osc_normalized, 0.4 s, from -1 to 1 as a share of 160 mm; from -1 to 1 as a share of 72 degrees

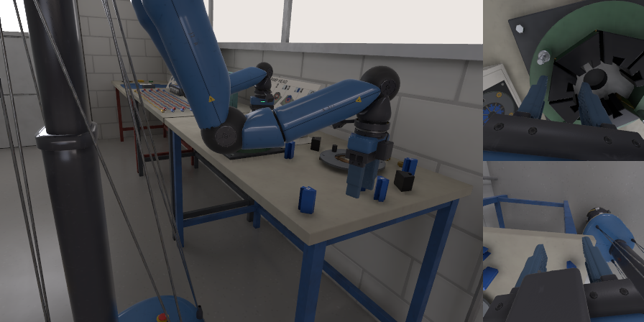R 493 -330 120, 0 0 -100, -92 -40 0, 56. L 549 356 94, 0 0 -100, -97 25 0, 48. Base. Camera 15 -829 402, 34 88 -34, 94 -34 4

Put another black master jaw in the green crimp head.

[0.357, 0.326, -0.117, -0.001, 0.004, 0.697, -0.20, 0.002, -0.001, 0.046, 0.000, 0.000, 0.000, -0.03, 0.000, 0.000, 0.000]
